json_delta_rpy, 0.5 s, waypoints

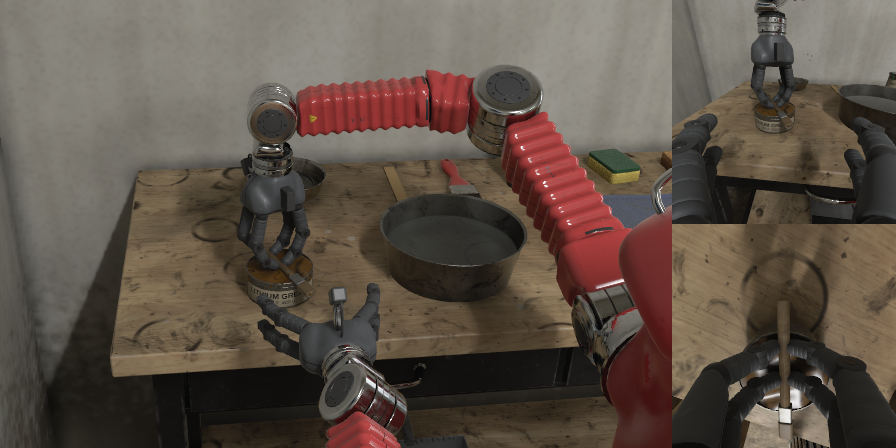R 459 -607 54, 0 0 -100, -90 -44 0, 5, tips 19 -10 146, 18 10 146, -18 10 146, -18 -10 146. L 413 -398 96, 8 -99 -14, -100 -9 0, 126, tips 18 74 147, 18 -74 147, -18 -74 147, -18 74 146. Camera 531 543 758, -13 -86 -49, -99 13 2

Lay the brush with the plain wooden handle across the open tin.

{"right": {"position": {"x": 0.0, "y": 0.1, "z": 0.1}, "grip": 0.08, "thumb": {"thumb_x": 0.0, "thumb_y": -2.6, "thumb_z": 0.0}, "index": {"index_x": 0.0, "index_y": 3.0, "index_z": -0.3}, "middle": {"middle_x": 0.0, "middle_y": 3.1, "middle_z": -0.3}, "ring": {"ring_x": 0.0, "ring_y": -2.9, "ring_z": -0.4}}, "left": {"position": {"x": 0.0, "y": 0.1, "z": 0.0}, "thumb": {"thumb_x": 0.0, "thumb_y": -0.1, "thumb_z": 0.0}, "middle": {"middle_x": 0.0, "middle_y": -0.2, "middle_z": -0.7}, "ring": {"ring_x": 0.0, "ring_y": -0.1, "ring_z": 0.1}}}
